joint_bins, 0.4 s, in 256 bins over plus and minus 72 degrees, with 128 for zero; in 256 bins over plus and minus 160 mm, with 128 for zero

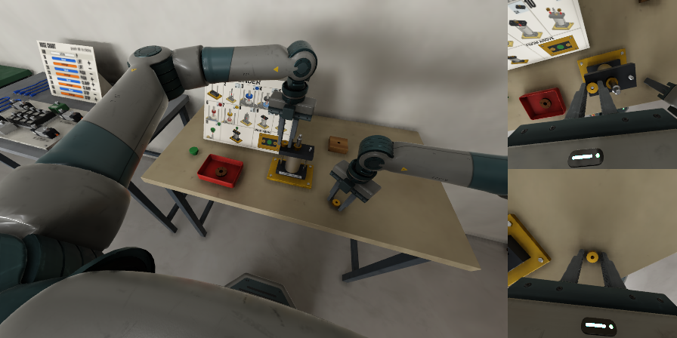R joints 83 43 -99 121 -102 81 -61, 500 -189 16, 0 0 -100, -64 -77 0, 40. L joints 93 20 -88 96 -87 93 -111, 603 37 165, 0 0 -100, -11 -99 0, 26. Torso joints 727. Base. Head 16 51. Camera 130 20 586, 60 17 -78, 27 -96 0

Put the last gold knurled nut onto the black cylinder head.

128 128 128 128 128 128 128 79 128 128 128 128 128 128 123 1 128 128 128 128 128 128
